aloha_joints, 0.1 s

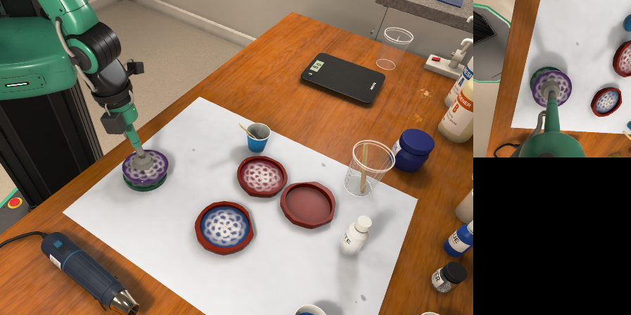R joints -58 12 31 111 2 14 77, 264 331 33, 10 17 -98, 34 92 20, 0. Torso joints 632. Camera 770 396 615, -64 17 -75, 19 98 6
[-1.011, 0.213, 0.534, 1.946, 0.027, 0.249, 1.348, 0.00, 0.632]

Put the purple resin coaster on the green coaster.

[-0.975, 0.193, 0.629, 1.920, 0.357, 0.191, 0.998, 0.00, 0.632]
